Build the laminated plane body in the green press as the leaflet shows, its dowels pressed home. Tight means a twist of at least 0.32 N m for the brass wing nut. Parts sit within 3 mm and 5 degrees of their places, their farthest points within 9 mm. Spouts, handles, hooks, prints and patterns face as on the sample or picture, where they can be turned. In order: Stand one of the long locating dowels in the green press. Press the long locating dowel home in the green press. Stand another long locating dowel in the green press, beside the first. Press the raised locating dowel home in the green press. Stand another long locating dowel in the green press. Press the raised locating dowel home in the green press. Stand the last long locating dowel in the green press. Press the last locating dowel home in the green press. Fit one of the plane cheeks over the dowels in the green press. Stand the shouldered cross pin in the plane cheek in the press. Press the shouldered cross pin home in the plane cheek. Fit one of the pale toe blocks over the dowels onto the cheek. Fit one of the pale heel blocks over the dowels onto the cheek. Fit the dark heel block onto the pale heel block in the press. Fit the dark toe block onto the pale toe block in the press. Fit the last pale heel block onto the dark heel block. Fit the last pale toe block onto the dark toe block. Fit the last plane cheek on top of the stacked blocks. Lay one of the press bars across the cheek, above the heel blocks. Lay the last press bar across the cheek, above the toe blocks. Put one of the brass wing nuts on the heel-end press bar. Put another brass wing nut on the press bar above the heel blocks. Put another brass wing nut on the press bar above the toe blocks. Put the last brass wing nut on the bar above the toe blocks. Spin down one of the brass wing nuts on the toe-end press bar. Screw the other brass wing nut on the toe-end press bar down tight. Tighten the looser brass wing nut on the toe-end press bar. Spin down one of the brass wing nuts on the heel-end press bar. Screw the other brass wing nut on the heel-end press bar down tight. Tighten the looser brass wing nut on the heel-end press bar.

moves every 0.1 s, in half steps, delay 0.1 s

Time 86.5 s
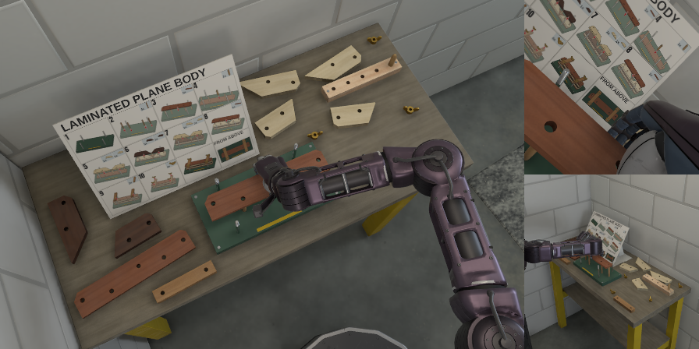C569 R509765347500600500456500590054t512504605i518570605m503570605r490571602l477566592e586703332

R502510500
R502510500
R501510498
R501510498
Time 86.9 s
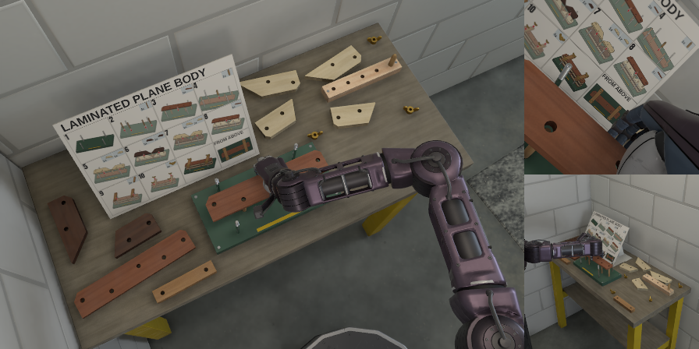C569 R509767347500600500455500590054t512504605i518570605m503570605r490571602l477566592e586705332

hold
R500502498
Rt501522498
hold
hold
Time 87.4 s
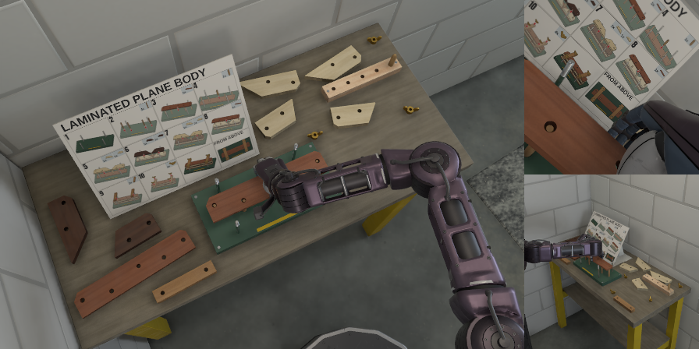C569 R509768347500600500455500590054t513504605i518570605m504570605r490571602l477566592e585705332

hold
hold
R501498498
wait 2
Rt501513500i499493500m500495500
Rt500502500i500499500m500499500r500499500
R502498500t500498500i500502500m500502500r500502500l500502500
Rt500496500i500504500m500504500r500504500l500504500
R501498498t500496500i500505500m500505500r500506500
hold
Rt500501500i500504500m500504500r500504500l500508499
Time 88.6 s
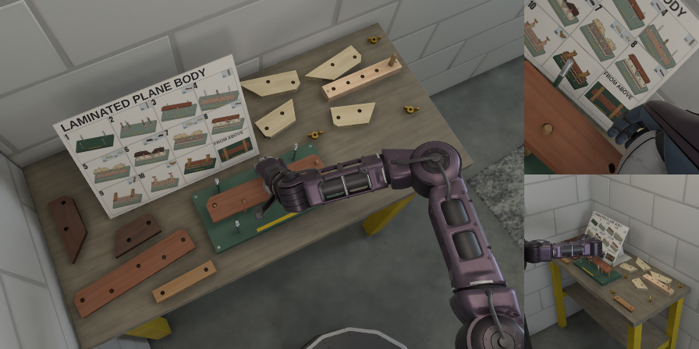C569 R510768348500600500455500590063t513499605i517575606m503575605r490575602l477569592e586705332

Rm500503500
R501494498t500502500r500502500l500506499
R501486498l500504499
R500478498
